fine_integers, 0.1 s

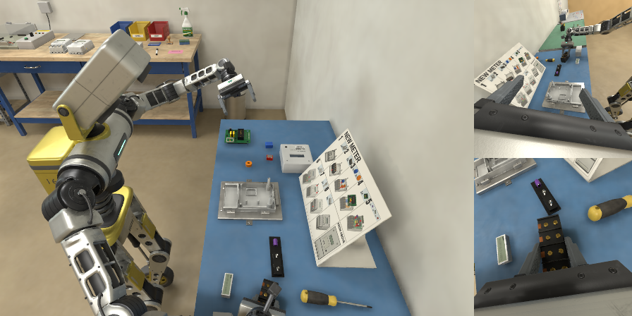R 533 -345 924, 24 65 -72, 94 -34 0, 45. L 483 270 1208, 24 -90 -36, -90 -8 -42, 110. Base. Camera 443 -692 1737, 2 77 -64, 100 -3 0
53293,-34478,92398,-21061,-14783,-8502,4547,48287,27023,120792,14271,-17542,14230,11000,0,0,0

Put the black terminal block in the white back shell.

53231,-34429,93898,-20822,-15026,-8406,3546,48277,27022,120813,14270,-17542,14229,11000,0,0,0
